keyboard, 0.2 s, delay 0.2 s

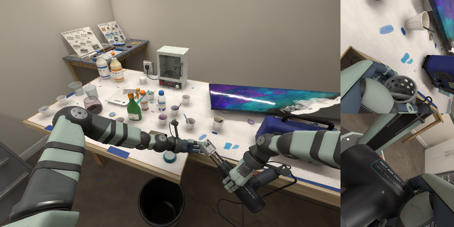R 248 550 244, 5 97 22, -79 17 -59, 60, tips 14 4 104, 18 82 106, 3 71 105, -12 68 104. L 153 492 373, 97 -16 -18, -23 -84 -49, 44, tips 13 -9 105, 17 -65 105, 3 -67 105, -11 -65 102. Base. Head 18 40. Camera 1469, 0 65 76, 100 0 0

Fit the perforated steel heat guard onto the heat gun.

R> x15 L> d2 s2 x15
